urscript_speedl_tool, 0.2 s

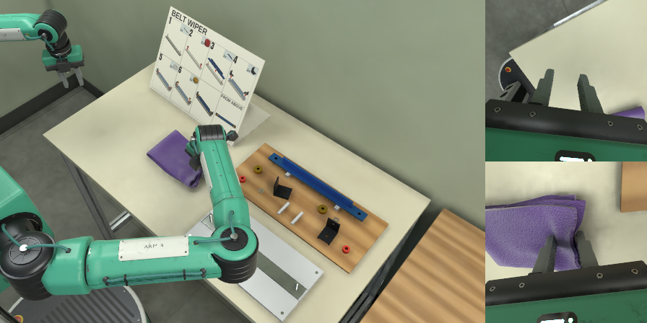R -145 1112 844, -22 95 21, 69 30 -66, 30. L -548 972 1091, 0 100 0, 98 0 22, 36. Base. Camera 1131, -1 79 62, 100 1 0

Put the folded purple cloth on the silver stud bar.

speedl(in_tool([0.000, -0.025, -0.002, 0.00, 0.00, 0.00]), a=5) # right
rq_move(209) # right
speedl(in_tool([0.000, 0.000, 0.000, 0.00, 0.00, 0.00]), a=5) # left
rq_move(173) # left
set_base([0.000, 0.000, 0.00])
